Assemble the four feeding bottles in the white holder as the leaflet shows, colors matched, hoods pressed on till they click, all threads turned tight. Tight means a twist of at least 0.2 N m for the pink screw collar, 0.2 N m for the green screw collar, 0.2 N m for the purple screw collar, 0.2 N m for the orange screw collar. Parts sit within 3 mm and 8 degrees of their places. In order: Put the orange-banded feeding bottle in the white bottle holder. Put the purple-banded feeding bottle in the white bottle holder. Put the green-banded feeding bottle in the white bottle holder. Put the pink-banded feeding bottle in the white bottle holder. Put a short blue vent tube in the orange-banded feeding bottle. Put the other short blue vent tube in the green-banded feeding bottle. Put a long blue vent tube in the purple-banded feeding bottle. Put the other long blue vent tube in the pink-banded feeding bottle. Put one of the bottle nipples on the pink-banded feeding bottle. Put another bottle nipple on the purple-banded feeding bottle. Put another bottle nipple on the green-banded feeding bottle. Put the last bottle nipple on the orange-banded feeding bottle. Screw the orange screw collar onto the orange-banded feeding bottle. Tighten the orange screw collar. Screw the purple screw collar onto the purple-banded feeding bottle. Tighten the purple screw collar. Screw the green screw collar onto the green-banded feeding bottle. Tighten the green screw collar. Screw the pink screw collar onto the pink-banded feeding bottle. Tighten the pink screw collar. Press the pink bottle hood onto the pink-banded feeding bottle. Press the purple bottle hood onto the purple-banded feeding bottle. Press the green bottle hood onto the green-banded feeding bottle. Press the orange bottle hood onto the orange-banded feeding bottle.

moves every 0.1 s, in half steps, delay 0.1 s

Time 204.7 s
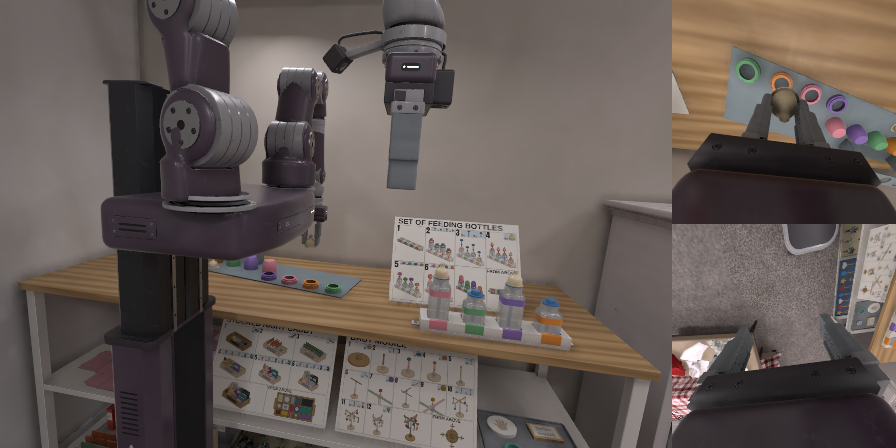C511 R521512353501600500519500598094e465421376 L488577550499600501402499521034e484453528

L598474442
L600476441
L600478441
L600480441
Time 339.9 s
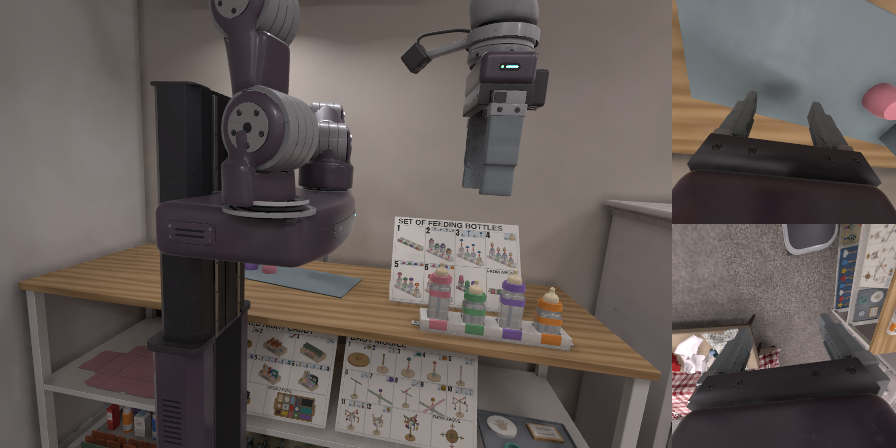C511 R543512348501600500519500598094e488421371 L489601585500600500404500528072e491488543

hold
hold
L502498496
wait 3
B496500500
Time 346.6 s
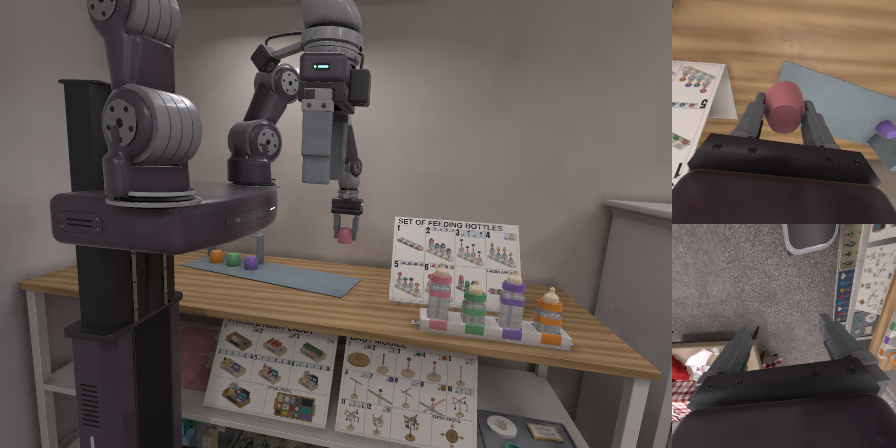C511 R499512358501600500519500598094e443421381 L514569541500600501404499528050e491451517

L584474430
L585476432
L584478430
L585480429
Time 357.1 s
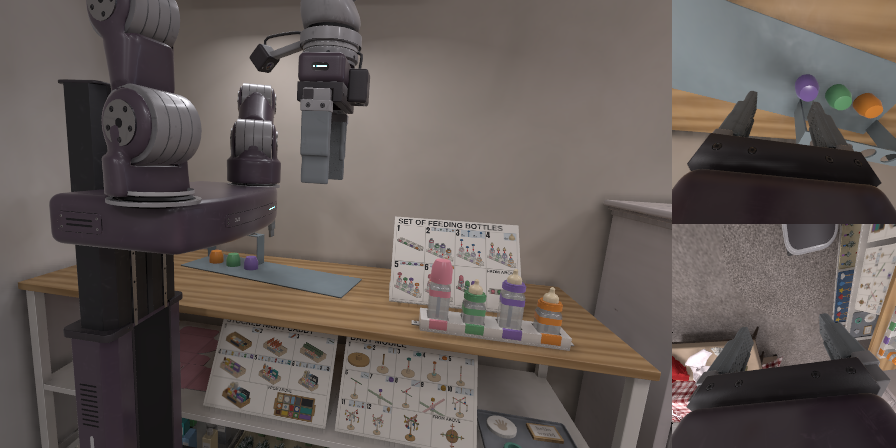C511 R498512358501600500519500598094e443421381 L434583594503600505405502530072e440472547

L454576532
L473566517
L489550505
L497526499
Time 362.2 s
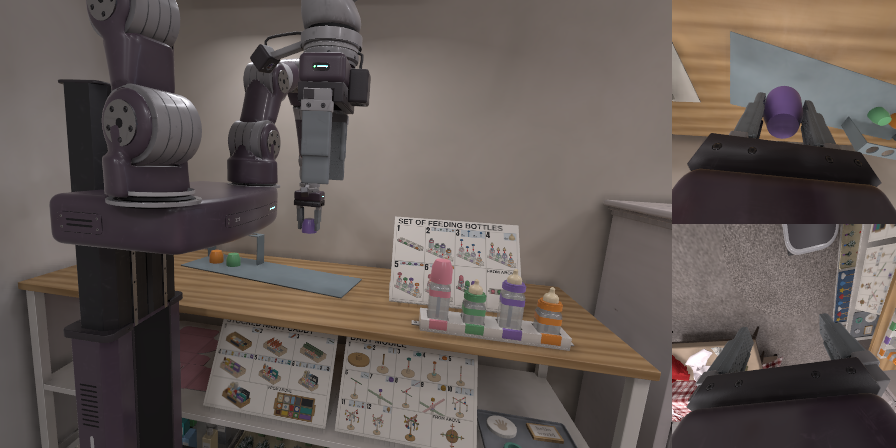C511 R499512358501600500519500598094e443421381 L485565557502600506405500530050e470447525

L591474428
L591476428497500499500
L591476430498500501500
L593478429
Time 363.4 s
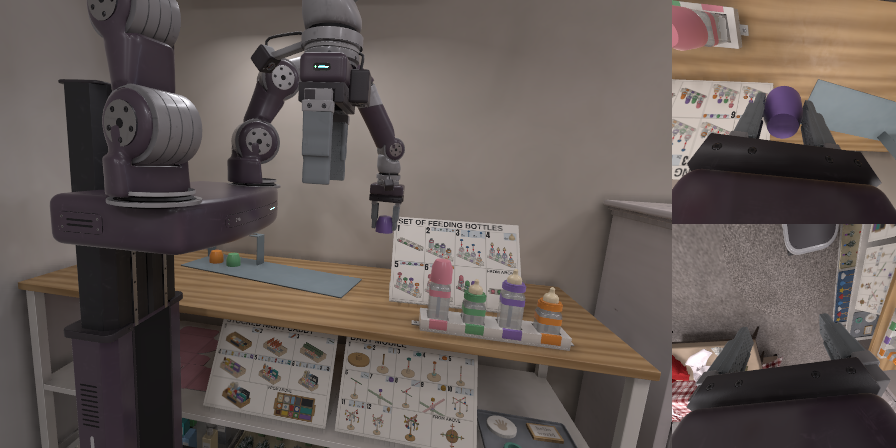C511 R499512358501600500519500598094e443421381 L544554514500600507405498530050e499444496

L594498428500500496500
L594502428
L591508430
L586518434
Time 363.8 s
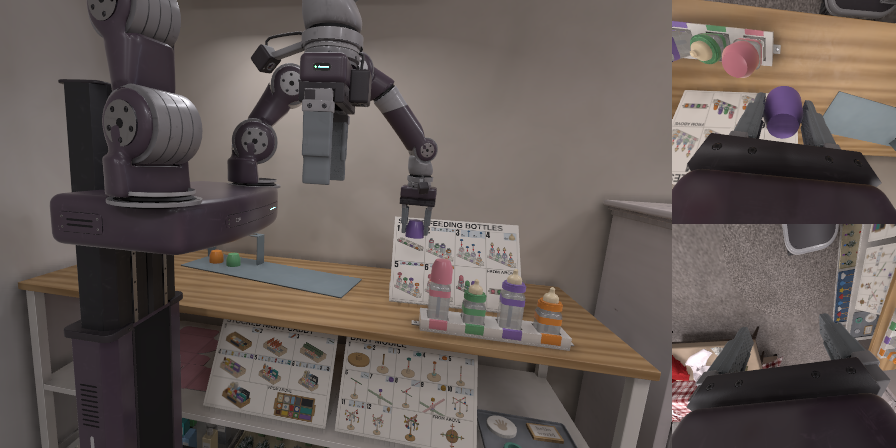C511 R499512358501600500519500598094e443421381 L564554500501600507405499530050e510451488

L574528441
L551534458
L528534477
L511520491
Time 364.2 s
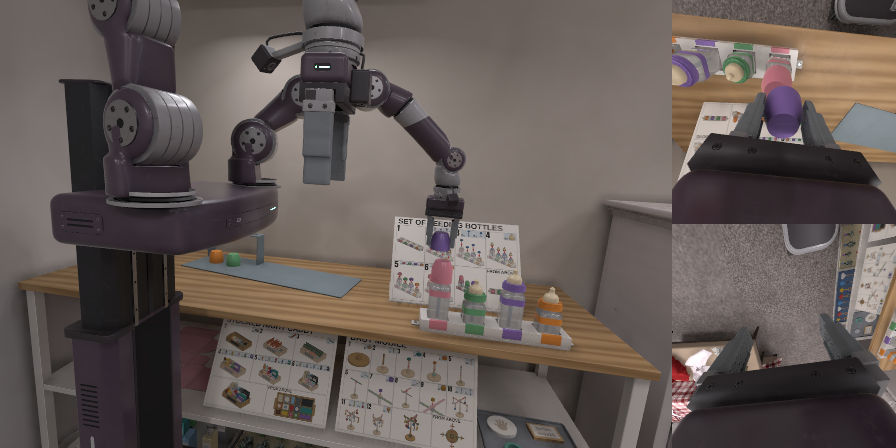C511 R499512358501600500519500598094e443421381 L577560490501600507405499530050e520463482

L502506496
hold
hold
hold
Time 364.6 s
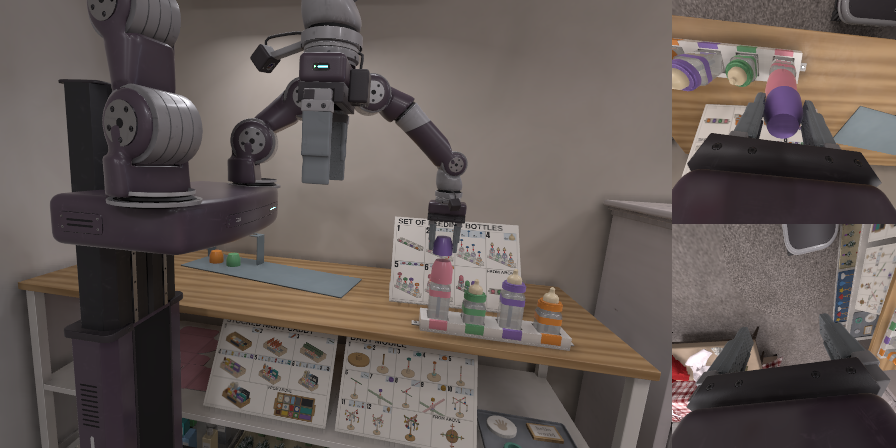C511 R499512358501600500519500598094e443421381 L579563489502600506405500530050e521465482

hold
L497498502
L494498502
hold
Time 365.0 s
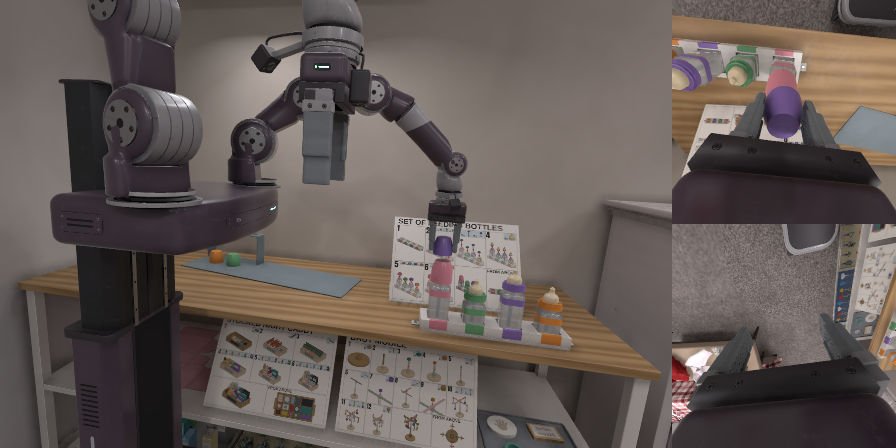C511 R499512358501600500519500598094e443421381 L579563489502600506405500530050e521465482

hold
hold
hold
B507500500
B518500500
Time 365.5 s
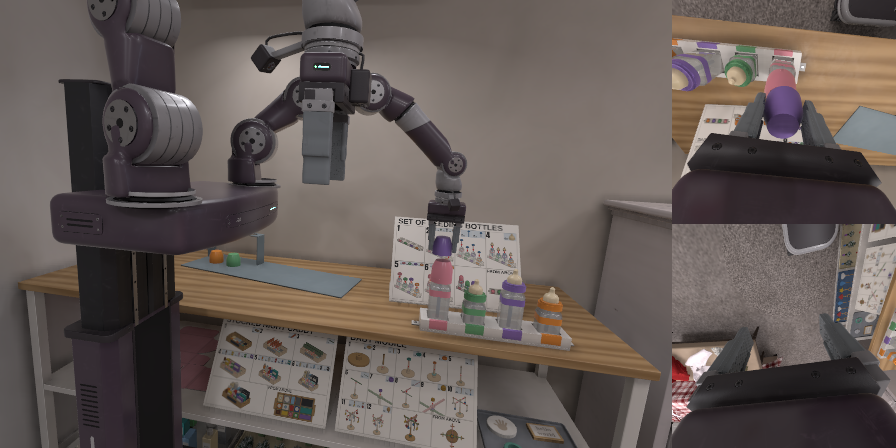C511 R499512358501600500519500598094e443421381 L579563489502600506405500530050e521465482

B531499500
B543499500
B551499500
B556499500
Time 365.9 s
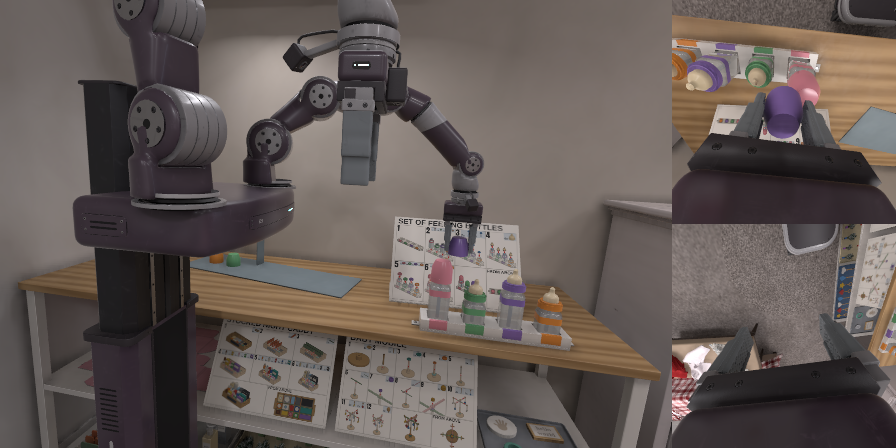C511 R512512355501600500519500598094e455421378 L592562486502600506405500530050e533465480

B557499500
B555500500
B548500499
B540499499
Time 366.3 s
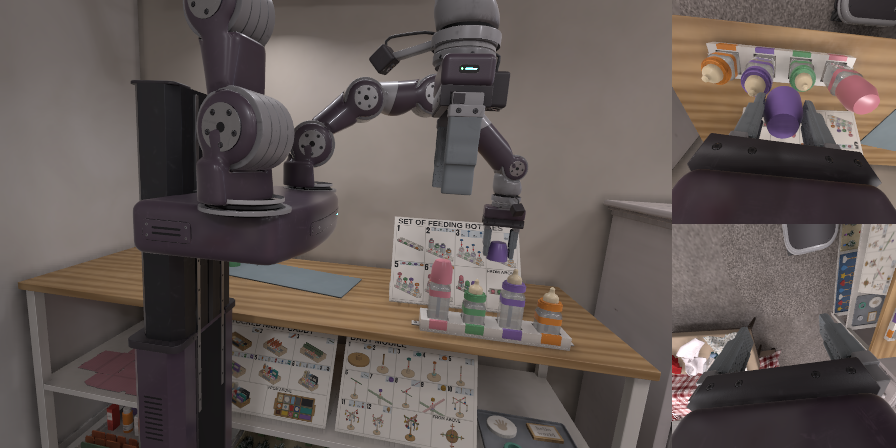C511 R537512350500600500519500598094e477421374 L616563481502600506405500530050e556465475

B528499500
B515500500
hold
hold
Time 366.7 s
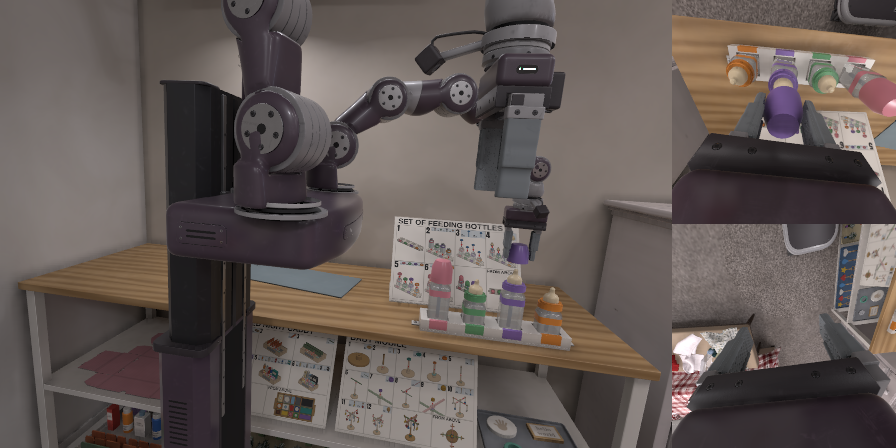C511 R547512348500600500519500598094e489421372 L626563479502600506405500530050e567464472

hold
hold
hold
hold
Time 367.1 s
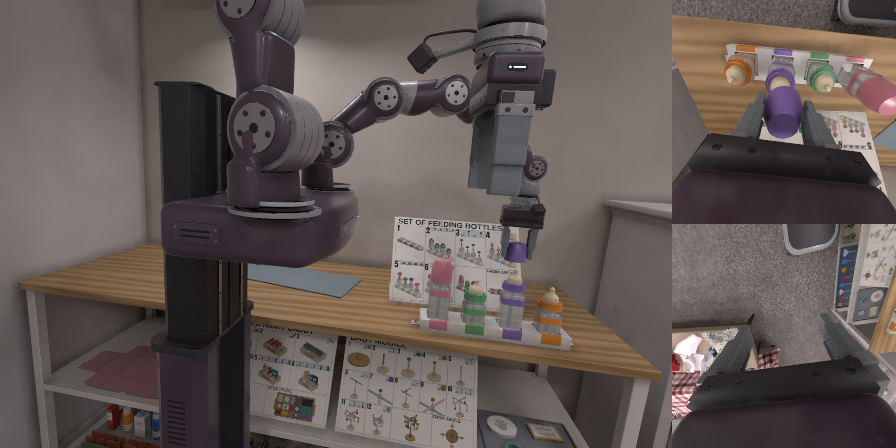C511 R545512348501600500519500598094e490421372 L625563479502600506405500530050e568465472

hold
hold
L496496500
hold
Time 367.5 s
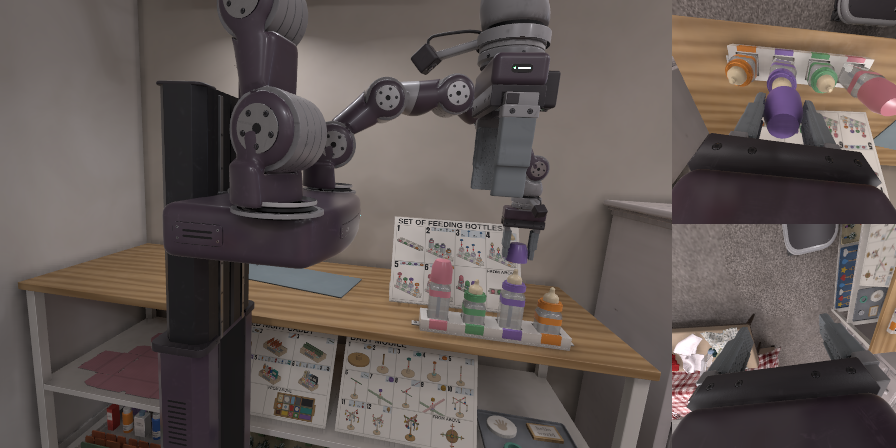C511 R545512348501600500519500598094e489421372 L625563479502600506405500530050e568465472

hold
hold
hold
L499518498
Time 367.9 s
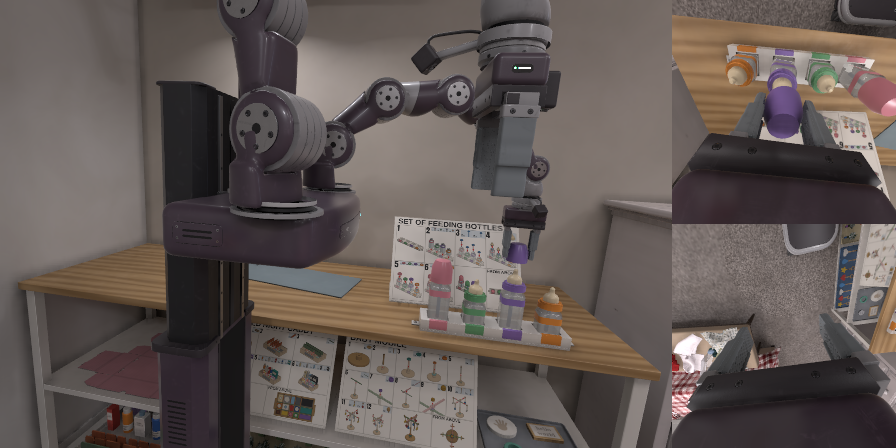C511 R546512348500600500519500598094e490421372 L626563479502600506405500530050e568465472

L502538499
L503542498
L504534500
L502528499
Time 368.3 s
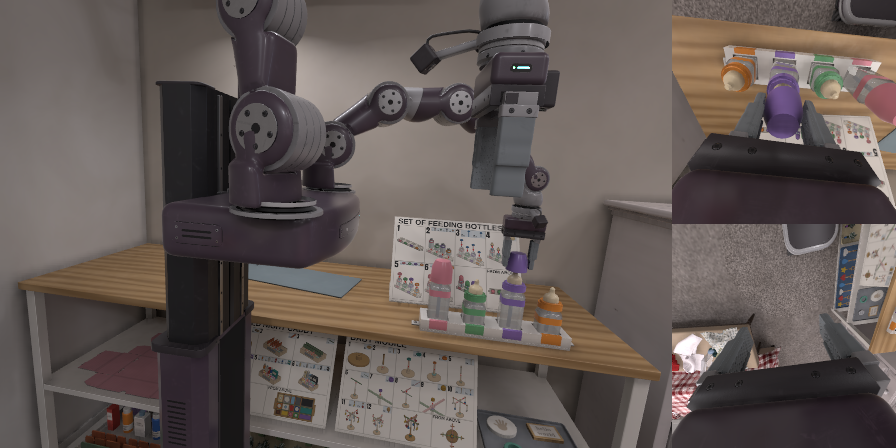C511 R546512348501600500519500598094e490421372 L627570479502600506405500530051e570470472

L497522499
hold
L497502499
hold
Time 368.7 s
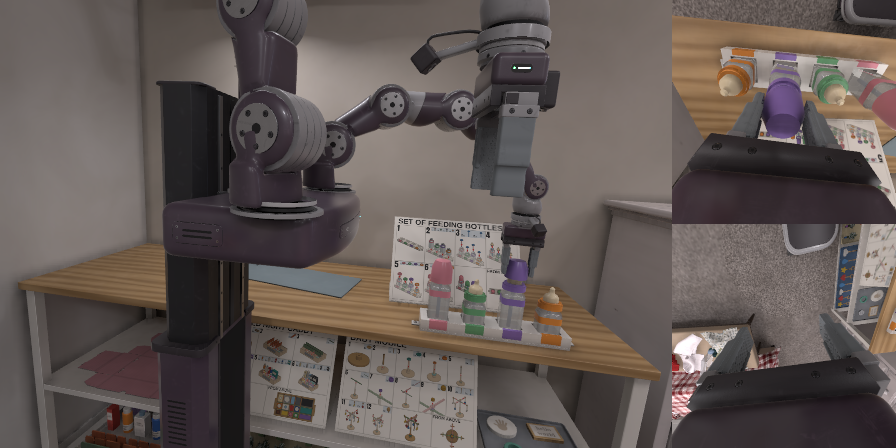C511 R546512348501600500519500598094e490421372 L627574479502600506405500530054e571473472

hold
hold
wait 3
L497504502
L497510502
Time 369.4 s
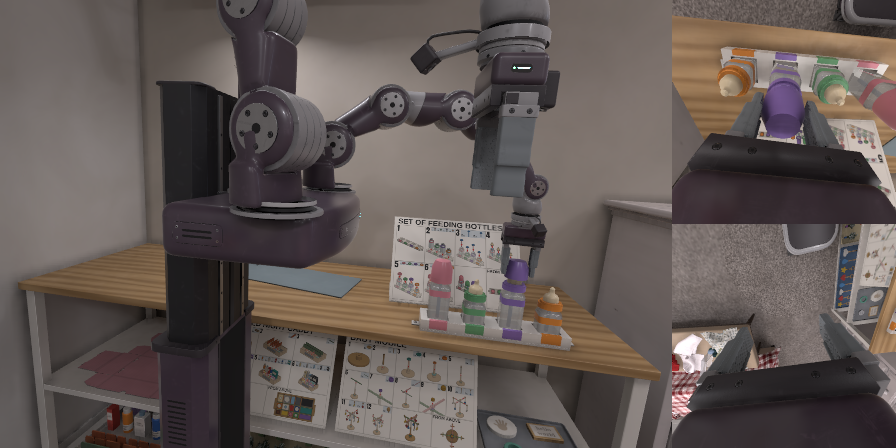C511 R546512348501600500519500598094e490421372 L627574479502600506405500530056e571474472

L498514501
L498516501
L497516499
L497514499
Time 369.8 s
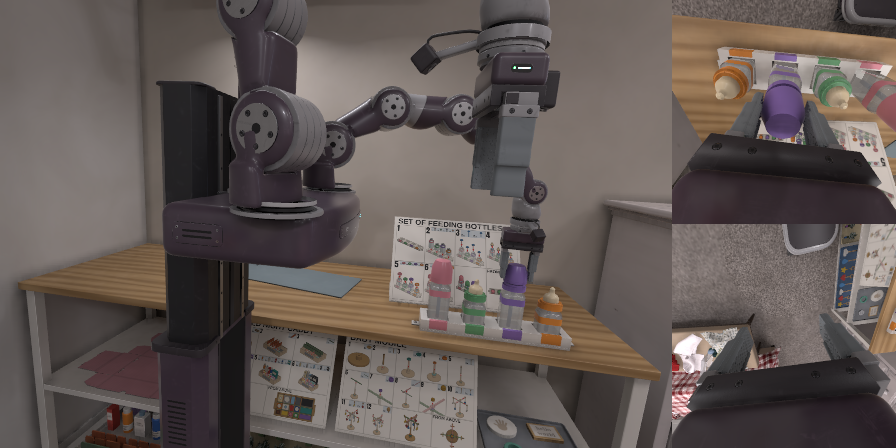C511 R546512348501600500519500598094e490421372 L627578479502600506405500530056e572476473

L499508498
hold
hold
hold
